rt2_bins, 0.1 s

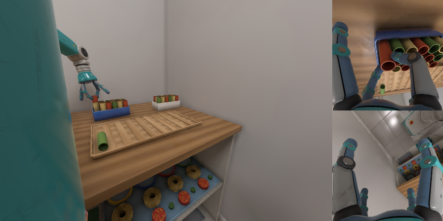R 451 -178 347, 0 0 -100, 0 100 0, 126, tips 0 -73 123, 72 0 123, 0 72 123, -72 0 123. L 215 768 114, 14 -17 -98, 76 65 0, 22, tips 0 18 123, 84 0 117, 0 -17 123, -89 0 115. Base. Head 50 17. Camera 138 72 219, 61 74 -30, 77 -64 0

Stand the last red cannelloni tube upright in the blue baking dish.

0 128 128 128 128 128 128 0 128 128 128 128 128 128 128 128 128 128 128 128 128 128 121 128 128 128 241 128 128 128 128 128 128 128 128 128 129 128 129 128 128 128 128 128
